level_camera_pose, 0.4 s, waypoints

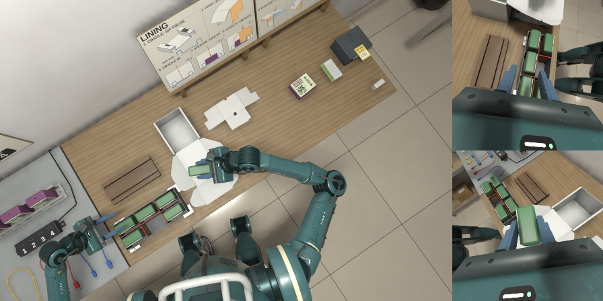R -86 1006 78, -73 67 -11, -15 0 99, 37. L -384 1058 -100, 57 73 37, 54 -1 -84, 43. Base. Camera 1267, 0 99 14, 100 0 0
R479751270427567489485500599037 L404765225557573537554499416043 B500500500

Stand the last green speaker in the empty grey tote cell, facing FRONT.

R454755242432567470459501591027 L404765225557573536554499416043
